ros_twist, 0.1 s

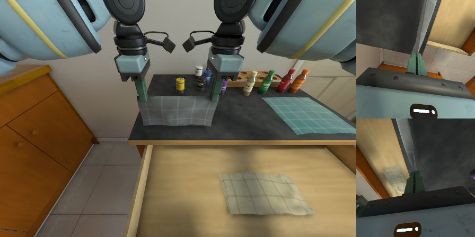R 548 -107 996, -1 0 -100, 100 2 -1, 2. L 547 106 995, 0 1 -100, -100 -1 0, 2. Base. Head 0 42. Camera 236 0 1187, 74 0 -67, 0 -100 0

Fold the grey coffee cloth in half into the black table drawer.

right_twist: {linear: {x: -0.084, y: -0.014, z: -0.002}, angular: {x: 0.00, y: 0.00, z: 0.00}}
right_gripper: {position: 0.001}
left_twist: {linear: {x: -0.073, y: -0.014, z: 0.002}, angular: {x: 0.00, y: 0.00, z: 0.00}}
left_gripper: {position: 0.001}
cmd_vel: {linear: {x: 0.000, y: 0.000}, angular: {z: 0.00}}
head: {pan: 0.00, tilt: 0.00}
